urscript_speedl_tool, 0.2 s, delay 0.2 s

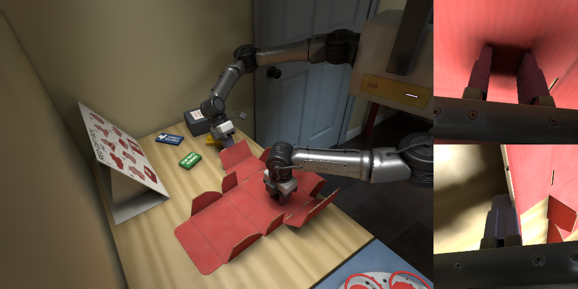R -12 641 783, 32 83 -45, 48 -56 -67, 0. L 137 679 561, 4 100 3, 59 0 -81, 32. Base. Camera 694, -6 62 78, 99 10 0

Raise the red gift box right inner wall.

speedl(in_tool([-0.001, 0.116, -0.008, -0.07, 0.04, -0.01]), a=5) # right
rq_move(255) # right
speedl(in_tool([0.003, -0.004, 0.001, -0.03, 0.00, 0.03]), a=5) # left
rq_move(168) # left
set_base([0.000, 0.000, 0.00])
